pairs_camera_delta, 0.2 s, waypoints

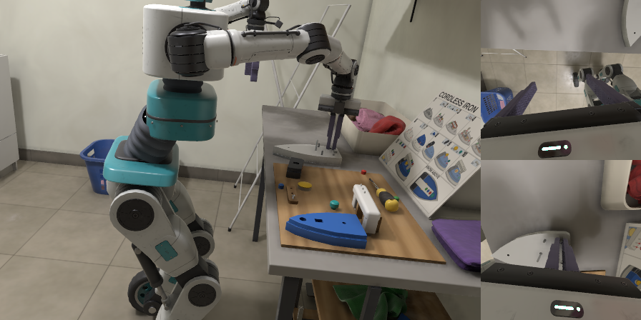R 307 -48 1337, -10 93 36, 96 18 -19, 8. L 39 -326 1515, -10 93 36, 14 37 -92, 128. Base. Camera 451, 10 -93 -36

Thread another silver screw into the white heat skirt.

R: position x=+0 y=-2 z=-1 rotation rx=-0.1 ry=-0.1 rz=+0.0 grip=+15 | L: position x=+0 y=+0 z=+0 | base forward=+0 left=+0 turn_left=+0.0
